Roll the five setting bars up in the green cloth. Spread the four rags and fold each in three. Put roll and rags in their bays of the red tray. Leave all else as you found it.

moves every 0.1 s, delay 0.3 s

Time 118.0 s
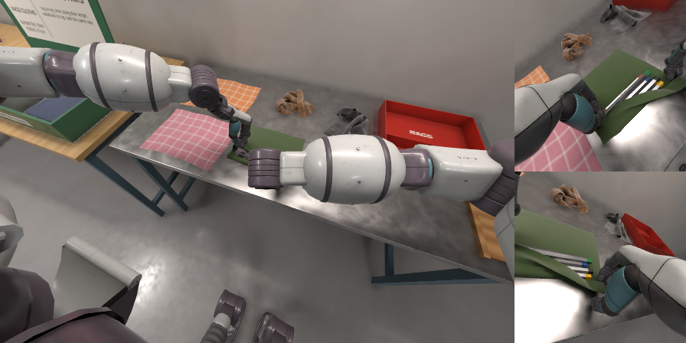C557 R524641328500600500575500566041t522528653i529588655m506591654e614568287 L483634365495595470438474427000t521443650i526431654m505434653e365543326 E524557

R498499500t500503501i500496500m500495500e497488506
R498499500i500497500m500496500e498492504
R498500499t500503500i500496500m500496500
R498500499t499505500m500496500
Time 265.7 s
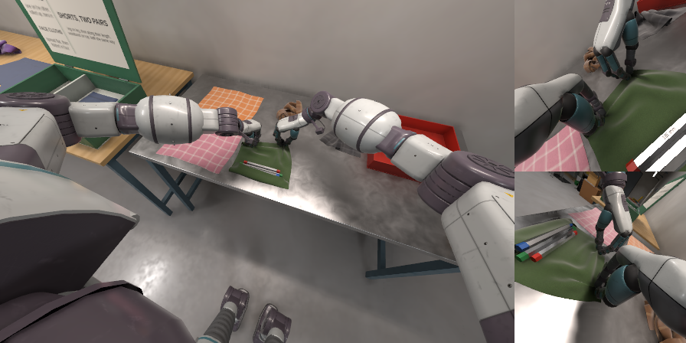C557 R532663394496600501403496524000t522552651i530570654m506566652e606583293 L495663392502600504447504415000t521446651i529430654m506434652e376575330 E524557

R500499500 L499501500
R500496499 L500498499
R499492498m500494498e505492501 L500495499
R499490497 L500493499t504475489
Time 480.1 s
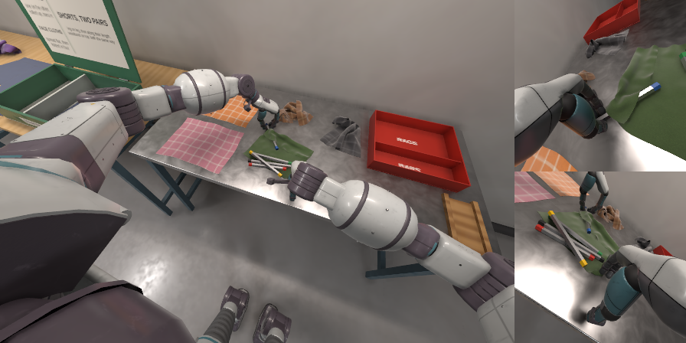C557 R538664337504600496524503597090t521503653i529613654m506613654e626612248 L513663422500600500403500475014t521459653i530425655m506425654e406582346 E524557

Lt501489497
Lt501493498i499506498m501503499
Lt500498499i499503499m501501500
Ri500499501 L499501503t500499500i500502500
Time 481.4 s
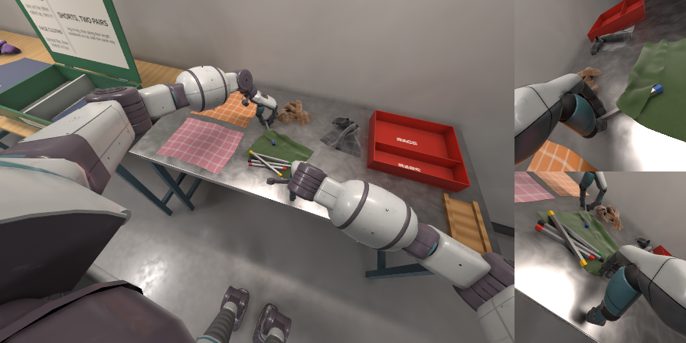C557 R538664337504600497524502597090t521503653i530613655m506613654e626612248 L511663431500600500403500475009t522456653i530428654m506427654e411582347 E524557

Ri500499499 L501502528500503500500
L501502530501504500500
L502502531501505501500
L503501531501505501500
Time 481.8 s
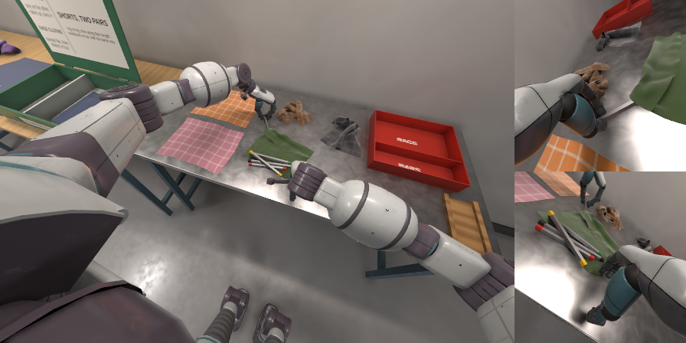C557 R538664337504600496524502597090t521503653i530613655m506613654e626612248 L510663441500600499403500476009t522456653i530428654m506427654e420583350 E524557

L504502527501504501500
Ri501499501 L503502520501503501500
L502502512e570480502
L501502505500501501500e550484500
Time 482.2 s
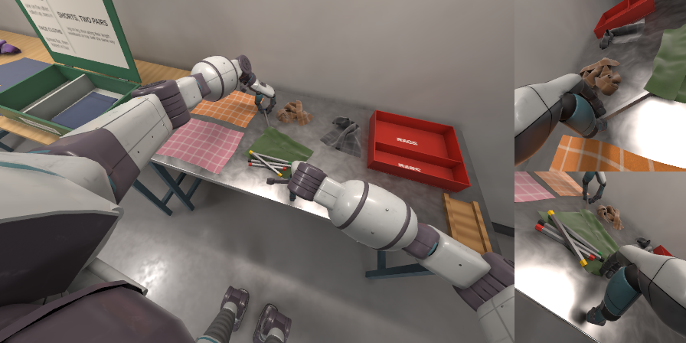C557 R538664337504600496524503597090t521503653i530614654m506613654e626612248 L510663453501600500402501483009t522456653i530428654m506427654e440582354 E524557

Le522492499
Ri500499500 L499502501i499503499
Le502499499
hold
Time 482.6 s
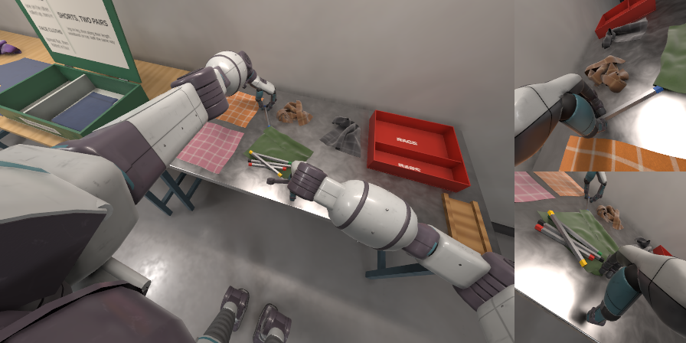C557 R538664337504600496524502597090t521503653i530613655m506613654e626612248 L511663458502600500401502486009t522456652i530428654m506427654e465575355 E524557

Li500503499
hold
L498501499500502501500
hold
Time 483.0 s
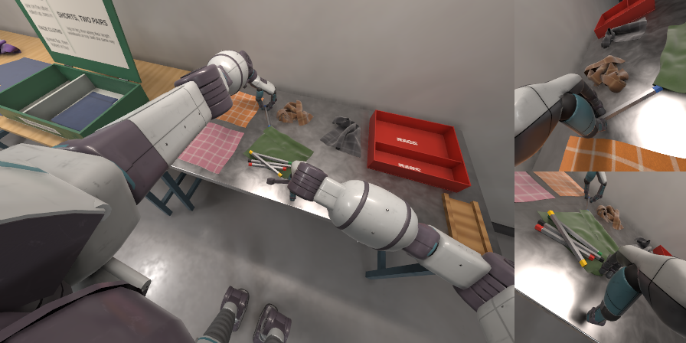C557 R538663337504600496524502597090t521503653i530613654m506613654e626612248 L511662458501600500401501486008t522456652i529428654m506427654e467574355 E524557

Ri500498501
hold
hold
hold
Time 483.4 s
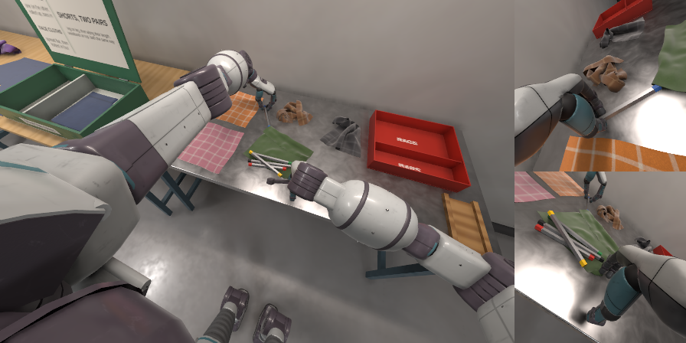C557 R538663337504600496524502597090t521503653i530613654m506613654e626612248 L510662458500600500401500488008t522456652i530428654m506427654e466574355 E524557

R501498500 L500497502500499500500t500498500i500502500e472507501
R501494500i500499500 L500492500500498500500t500499500i500501500m500501500e449511502
R500490500 L498489497500498500500t500501500i500499500m500499500e450509500
R500485500i500501499 L498485497500497499500t500502500i500498500m500498500e461504498
R502481499 L499483497500495499500t500503500i500496500e464501498
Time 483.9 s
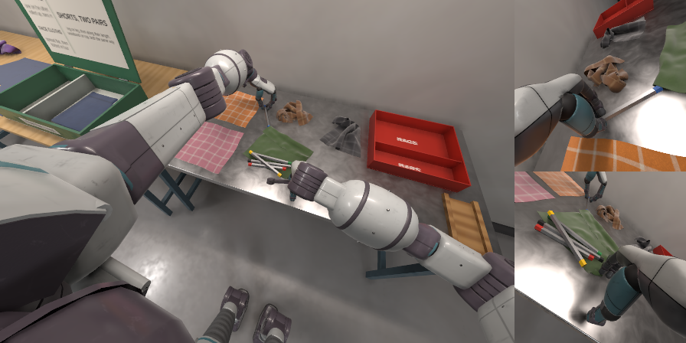C557 R538663336504600496524503597089t521503653i530612655m506613654e626612248 L510661458499600500401499487007t522455652i530429654m506428653e462575355 E524557

R503480499 L500485496500493499500t500505501i500495501m500496501e463500498
R502482499i500499500 L500489494500492500500t500508501i500492501m500493501e465500497
R501488500t500504500i500496500m500496500 L499495491500490500500t500511501i500490500m500490501
R501493502t500507500i500492500m500493500 L499497488499489501500t500512500i500489500m499489500
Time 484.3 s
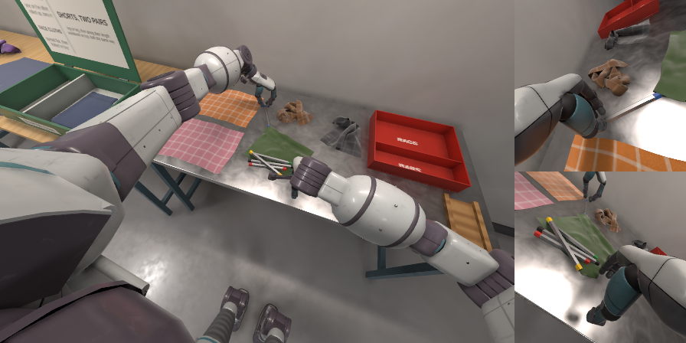C557 R539656336504600496524503597089t521503653i530612654m506613654e627610249 L510655457499600500402499481011t522457652i530426654m506426653e444577355 E524557

R501497505499501500500t500510500i500490500m500490500 L500498485499487501500t500512500i500489500m499488500
R502499508499502501500t500511500i500494500m500489500 L503497482499486501500t500512500i500489500m500488500
R503500511498503501500t500504500i500494500m500495500 L503498479499485502500t500511500i500489500m500489500
R504500514498504502500t500503500i500495500m500495500e497497509 L503499477499484503500
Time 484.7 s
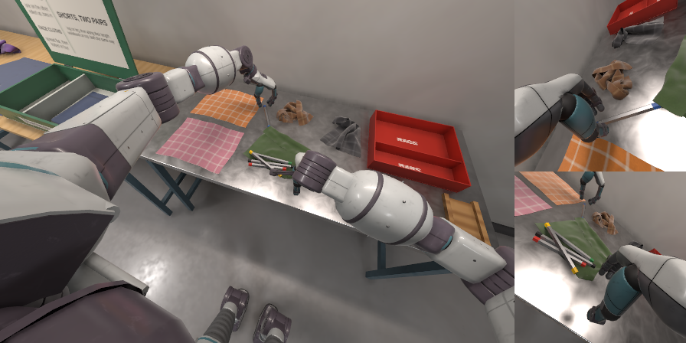C557 R539651337504600496524503597080t521507653i530607654m506608654e629607250 L510653453498600499406497466035t522469653i530414655m506415654e430577354 E524557

R504499517498505502500t500503500e496497510 L503498476499483503500
R504500519498505502500e494498510 L504499475498482503500
R504500521498505502500t501506500i500496500m500498500 L505499474498482503500
R506500522498506502500t500501500i499500500m499500500 L505500473498482503500
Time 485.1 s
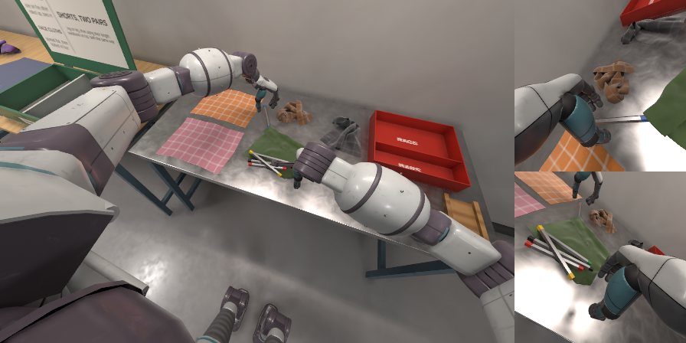C557 R541651342502600493529507595065t521514653i530599654m506600654e627607253 L511652444494600498416494446058t522481653i530402655m506402654e417575352 E524557

R506500522498507502500i500501500 L504500473498482504500e491493499
R505500522497507502500i500502500m500501500 L504498474498483504500
R506500523497506502500 L505498475498483504500
R506500523498506502500 L504500476498484504500
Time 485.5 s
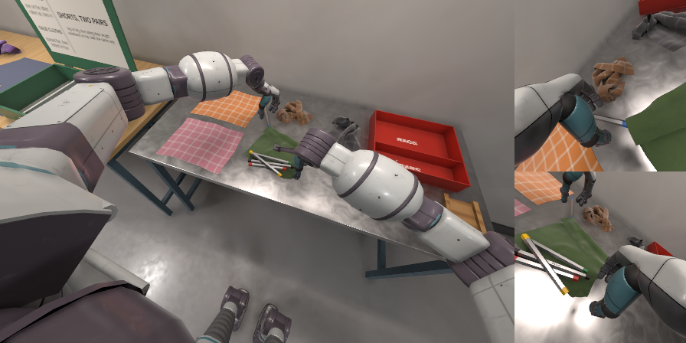C557 R542651351498599489537511592058t522519653i530597654m506598654e624607257 L513652433491599494433489426060t522482653i530402655m506402654e410572350 E524557

R506501521498506502500e493497512 L504500477498485503500
R504500520498505502500e493496513 L504499479499486503500
R504499518499505501500 L503499481499487503500
R504500516499504501500 L503500483499489503500
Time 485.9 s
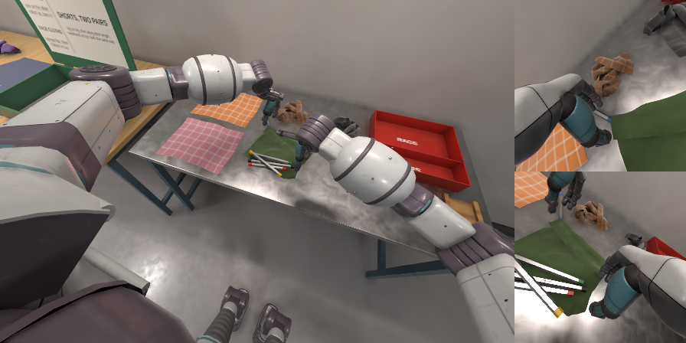C557 R544651360493599485545516588060t521518653i530598654m506599654e620607263 L514651422488599489454485413060t522482653i530402655m506402654e409571350 E524557

R503501512499503501500 L503500486498492503500
R503500510499503501500 L503500490499494502500
R502500506 L502500494499496501500
hold
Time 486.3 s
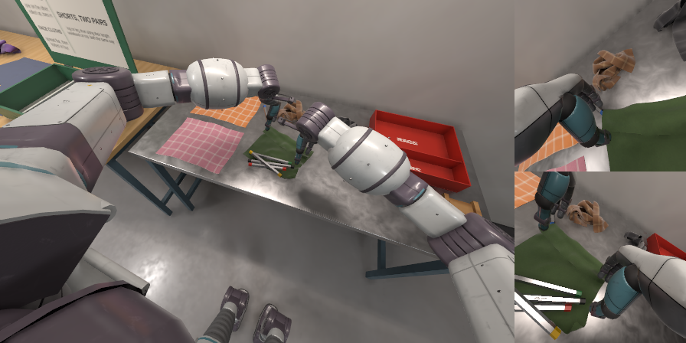C557 R546651366490598483549519585060t521518653i530598654m506599654e617605268 L515651415488598486469483407060t522482653i530402655m506402654e410572350 E524557

hold
L500500500500500501500
hold
L500500500
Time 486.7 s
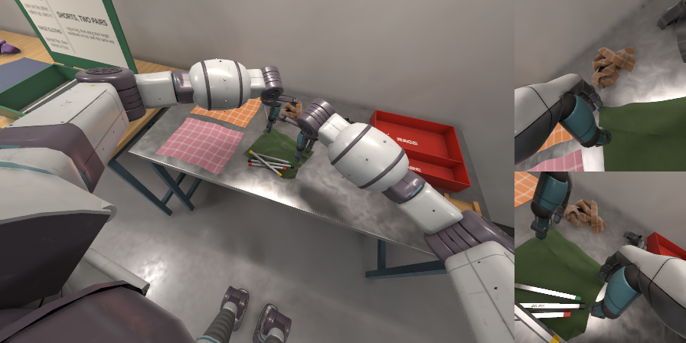C557 R546651369489598482551521583060t521518653i530598654m506599654e615605269 L516651412487598484475481405060t522482653i530402655m506402654e411572351 E524557

R500501500 L499501497500502499500
R500502500500499500500 L497501493499506499500e492496498
R499502499500497500500 L495502489499511499500e487495497
R500502499500496500500 L496501487498515498500
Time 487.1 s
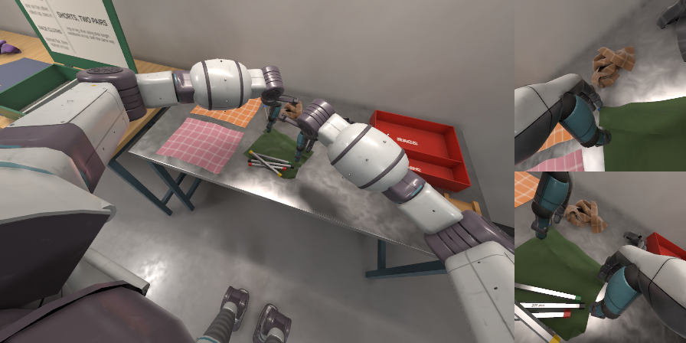C557 R546651369489598483551521583060t521518653i530598654m506599654e615605269 L516651412486598484475481405060t522482653i530402655m506402654e411572351 E524557

R500504498500495500500 L494504484498517497500
R500504499500495500500 L495504484498518497500
R500505499500495500500 L494505484497517497500
R500506499500496500500 L495505485497516498500
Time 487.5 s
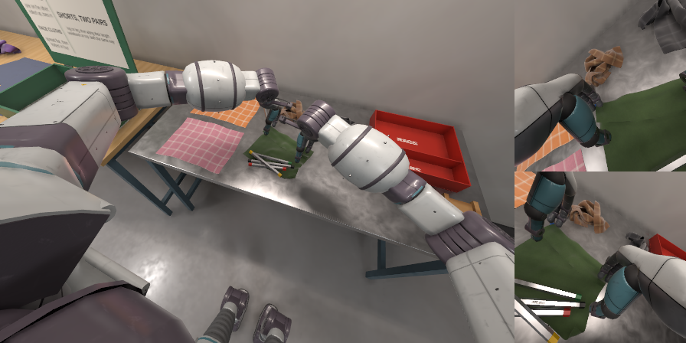C557 R546652369490598482548521585060t521518653i530598654m506599654e616605269 L514652407486598485459480411060t522482653i530402655m506402654e407571350 E524557

R500506499500497500500 L496506488498514498500
R500506499500497500500 L498506490498511498500
R501507499 L498508493498508498500
R501509500500499500500 L499508497499505499500
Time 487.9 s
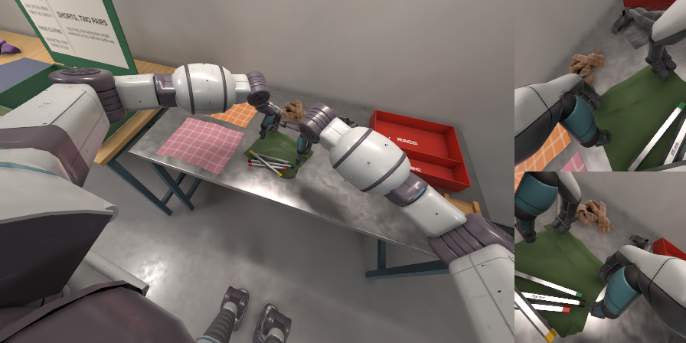C557 R546654368491598482542520588060t521518653i530598654m506599654e617605267 L512653401485598486438479424060t522482653i530402655m506402654e400571347 E524557

R501510501 L500510500e502500501
R501511502 L502510502
R502509503 L502509503
R503507504e500498501 L503506503
